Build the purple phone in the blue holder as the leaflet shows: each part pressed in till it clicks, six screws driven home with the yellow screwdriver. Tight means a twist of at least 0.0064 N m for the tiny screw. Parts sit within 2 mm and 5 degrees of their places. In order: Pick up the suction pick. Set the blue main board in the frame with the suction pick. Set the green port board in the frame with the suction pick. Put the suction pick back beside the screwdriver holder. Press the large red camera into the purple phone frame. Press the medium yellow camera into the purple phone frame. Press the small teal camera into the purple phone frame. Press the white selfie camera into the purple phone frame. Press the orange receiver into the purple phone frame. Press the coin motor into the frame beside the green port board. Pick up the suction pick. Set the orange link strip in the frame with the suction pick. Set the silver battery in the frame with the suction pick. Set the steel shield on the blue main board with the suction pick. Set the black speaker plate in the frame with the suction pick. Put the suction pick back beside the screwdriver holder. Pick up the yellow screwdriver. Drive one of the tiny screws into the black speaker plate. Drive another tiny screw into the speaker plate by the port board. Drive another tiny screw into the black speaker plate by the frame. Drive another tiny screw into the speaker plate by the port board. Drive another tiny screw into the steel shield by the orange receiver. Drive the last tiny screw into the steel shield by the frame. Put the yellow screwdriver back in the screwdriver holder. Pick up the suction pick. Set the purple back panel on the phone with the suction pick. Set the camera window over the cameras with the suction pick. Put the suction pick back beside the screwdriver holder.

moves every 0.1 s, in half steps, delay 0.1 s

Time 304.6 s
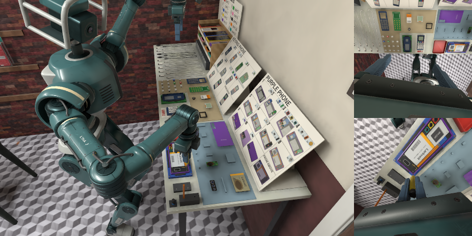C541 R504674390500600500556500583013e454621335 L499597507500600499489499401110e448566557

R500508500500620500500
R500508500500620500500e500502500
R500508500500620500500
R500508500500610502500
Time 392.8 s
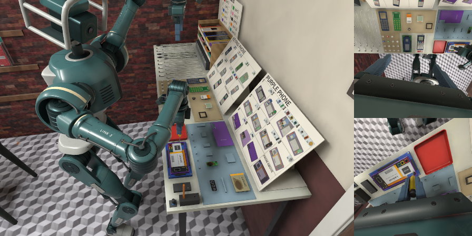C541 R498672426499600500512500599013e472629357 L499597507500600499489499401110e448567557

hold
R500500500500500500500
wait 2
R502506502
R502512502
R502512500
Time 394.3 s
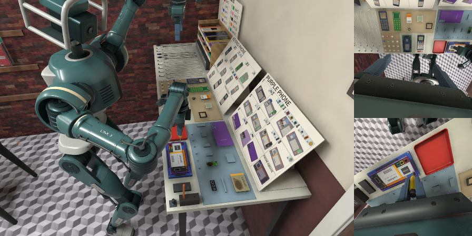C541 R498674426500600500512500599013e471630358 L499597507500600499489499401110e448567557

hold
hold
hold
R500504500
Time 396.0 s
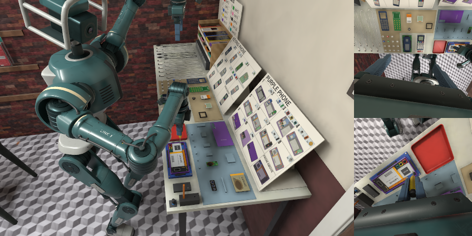C541 R498674426500600500542500591013e471631358 L499597507500600499489499401110e448567557

R500510500500612500500
R500510500500610500500
R500510500500604500500
R500510500500568502500
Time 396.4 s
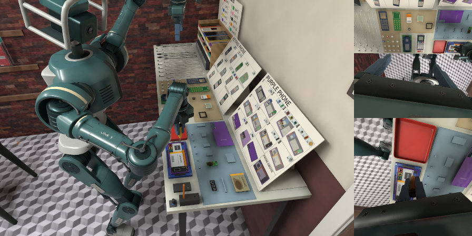C541 R498674427500600500591500542013e471632358 L499597507500600499489499401110e448567557

R500510500500526502500
R500504500
R498498500
R498492500
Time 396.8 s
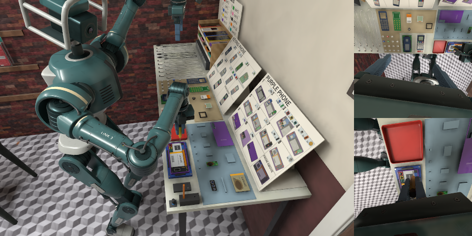C541 R498674427500600500597500523013e471633358 L499597507500600499489499401110e448567557

R500490500
R500492500
hold
hold
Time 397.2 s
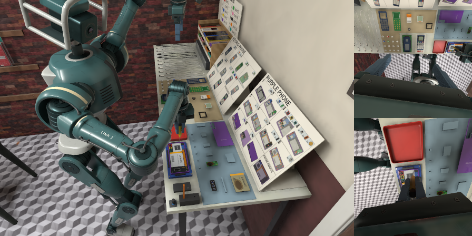C541 R498672427499600500597501523013e471633358 L499597507500600499489499401110e448567557

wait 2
R503496491500480500500e498474486
R503492481500456500500e494464477
R504490461500426500500e484472464
R507494440500402500500e474478453
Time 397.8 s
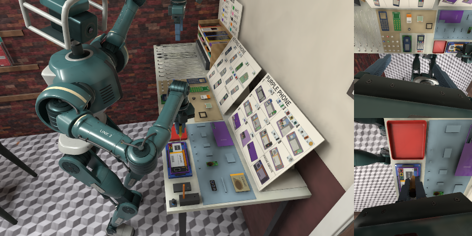C541 R498671424499600500590500544013e470627354 L499597507500600499489499401110e448566557

R511498417500390500500e462470439
R513500401500390500500e451474431
R513500391500394500500
R514500386500398500500
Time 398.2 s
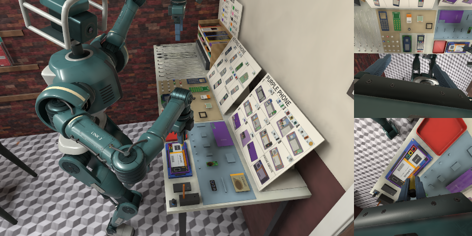C541 R501671405500600500532500595013e460623340 L499597507500600499489499401110e448567557

R515500388500398500500
R514500395500396500500
R511502405500394500500
R509506418500388500500
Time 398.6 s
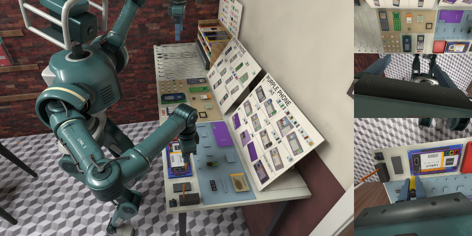C541 R504670382500600501459499591013e448622330 L499597507500600499489499401110e448567557

R507512440498390500500
R507516465498398498500
R504514485500426500500
R501508496500462500500
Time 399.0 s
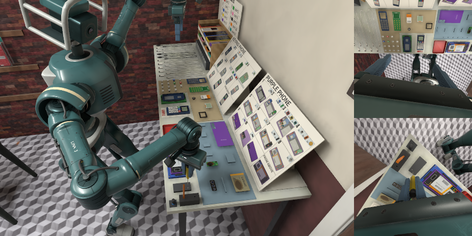C541 R505673371500600500408500538013e444623328 L499597507500600499489499401110e448567557

R500502500500488500500
hold
hold
hold
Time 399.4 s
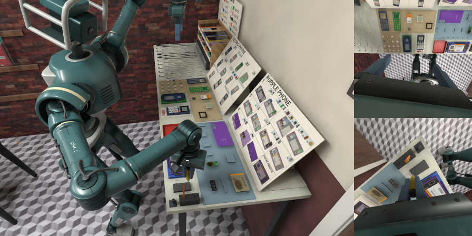C541 R505674371500600500404500529013e444623328 L499597507500600499489499401110e448567557

R498506500e498494498
R498514500
R500514500
R500512500
hold
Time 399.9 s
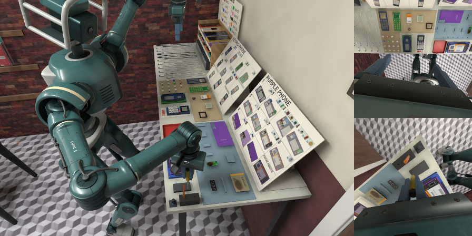C541 R505676371500600500404500529013e444623328 L499597507500600499489499401110e448566557

hold
hold
R502498502
R504494501
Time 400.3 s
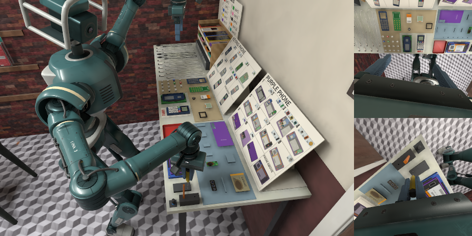C541 R505676371500600500404500529013e444623328 L499597507500600499489499401110e448566557

hold
R500500500
R500506500
R500508500
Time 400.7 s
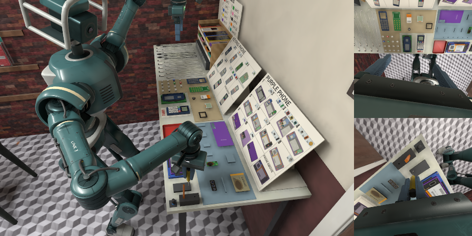C541 R505676371500600500404500529013e445623328 L499597507500600499489499401110e448566557

hold
hold
hold
R500498500
R500496500
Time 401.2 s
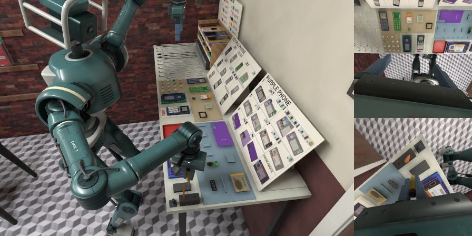C541 R505676371500600500404500529013e445623328 L499597507500600499489499401110e448566557

hold
hold
R498504500
R500506500
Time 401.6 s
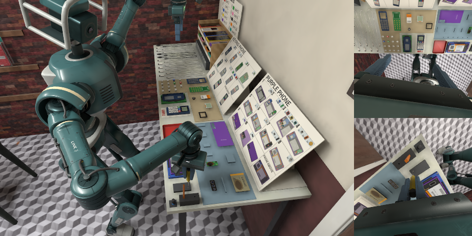C541 R505676371500600500404500529013e444623328 L499597507500600499489499401110e448566557

R500506500
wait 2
R500500500
R500496500
R500490500
